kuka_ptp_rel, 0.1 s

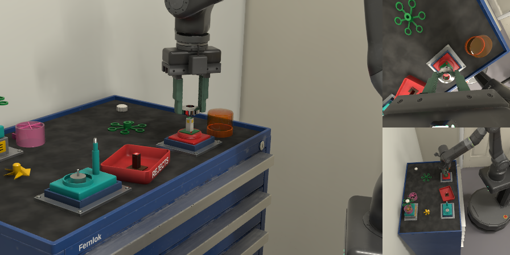R joints 5 27 90 0 63 -130, 505 -103 85, 0 0 -100, -82 -58 0, 41. Torso joints 489. Base. Camera 209 1123 445, 22 -93 -31, -97 -24 3

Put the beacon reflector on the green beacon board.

PTP_REL {A1 -0.03, A2 0.21, A3 0.24, A4 0.00, A5 -0.45, A6 0.03}
GRIP(35.9)
